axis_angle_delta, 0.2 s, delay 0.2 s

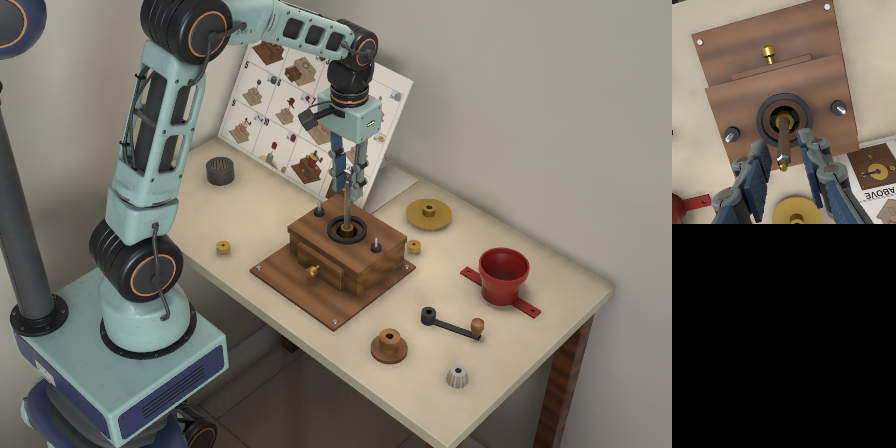R 463 -16 187, -1 0 -100, -2 100 0, 28. Base. Camera -498 -915 1240, 54 52 -66, 70 -72 0

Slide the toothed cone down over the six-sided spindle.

position: -0.6 -2.6 6.7; rotation: -0.03 -0.14 0.99 1.0; gripper: 5.2
